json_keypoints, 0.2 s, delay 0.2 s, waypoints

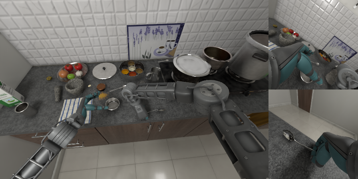R 497 -188 -2, 16 -31 -94, -99 -3 -16, 0, tips 18 39 106, 19 52 106, 7 45 63, -10 42 56. L 576 46 168, 25 -89 -38, -96 -28 0, 96, tips 15 9 124, 21 -102 126, 4 -103 125, -12 -104 122. Base. Camera 231 -24 657, 58 -19 -79, -32 -95 0
{"right": {"points": [477.8, -150.9, 110.9, 507.2, -187.3, 0.0, 487.5, -187.9, -3.3], "thumb": [18.0, 39.4, 106.0], "index": [19.4, 51.7, 106.0], "middle": [6.7, 44.8, 62.9], "ring": [-9.9, 42.2, 55.8]}, "left": {"points": [545.6, 152.7, 214.2, 520.3, 30.0, 168.8, 631.8, 62.1, 168.2], "thumb": [15.1, 9.4, 123.9], "index": [21.1, -101.9, 125.5], "middle": [4.0, -103.1, 125.5], "ring": [-12.5, -103.8, 121.6]}, "base": [0.0, 0.0, 0.000]}

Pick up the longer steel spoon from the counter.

{"right": {"points": [476.6, -151.7, 149.6, 507.1, -187.3, 38.7, 487.4, -188.1, 35.3], "thumb": [18.9, 47.4, 100.0], "index": [20.4, 46.7, 104.1], "middle": [6.7, 45.8, 61.9], "ring": [-10.7, 42.9, 55.2]}, "left": {"points": [544.7, 153.5, 215.0, 520.0, 30.7, 169.6, 631.4, 62.8, 170.0], "thumb": [15.2, 9.6, 124.1], "index": [21.1, -103.3, 125.4], "middle": [4.0, -102.2, 126.3], "ring": [-12.6, -103.9, 121.6]}, "base": [0.1, 0.2, 0.000]}
